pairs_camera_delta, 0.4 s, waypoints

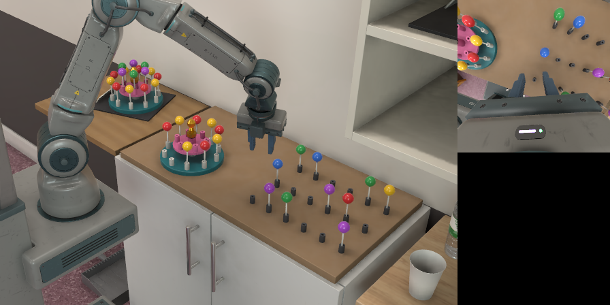R 83 -15 1535, 4 66 75, 95 21 -24, 36. Base. Camera 976, 1 -85 -53

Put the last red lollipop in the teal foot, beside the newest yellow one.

position x=+134 y=+55 z=-47 rotation rx=-5.4 ry=+12.3 rz=+9.0 grip=-1
